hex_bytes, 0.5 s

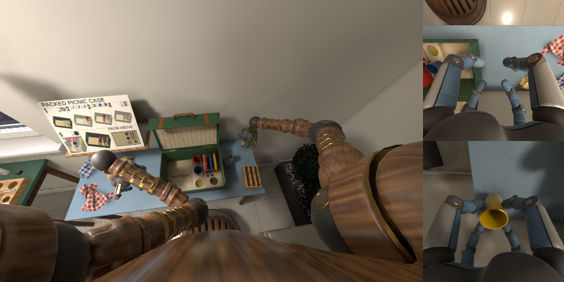R 288 1008 639, -2 99 10, -82 -7 57, 56, tips 0 -37 178, 38 0 178, 0 38 178, -38 0 178. L -419 785 231, 0 100 0, -61 0 -79, 65, tips 0 42 179, 42 0 179, 0 -42 179, -42 0 179. Base. Camera 1083, 0 84 54, 100 0 0

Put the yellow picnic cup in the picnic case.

80280B6F1800800800C96800800800800800800800800800800800800800800800800800800AA4800800800800800800800800800800800800800800800
